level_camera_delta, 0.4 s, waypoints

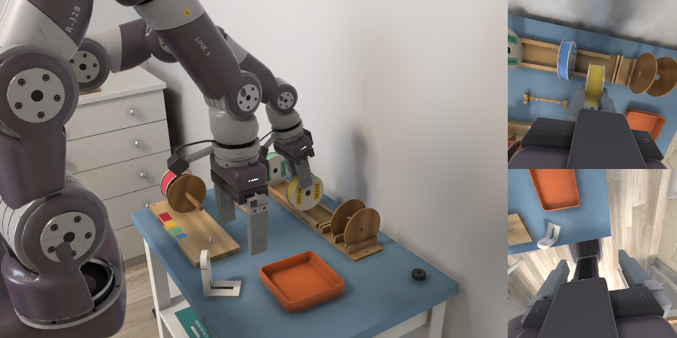R -40 438 687, 0 100 0, 49 0 -87, 94. L 86 556 1080, 22 97 13, 49 0 -87, 28. Base. Camera 681, -2 44 90, 100 5 0

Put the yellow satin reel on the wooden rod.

R500500500500500500500 L349495439490500518473 B500500500
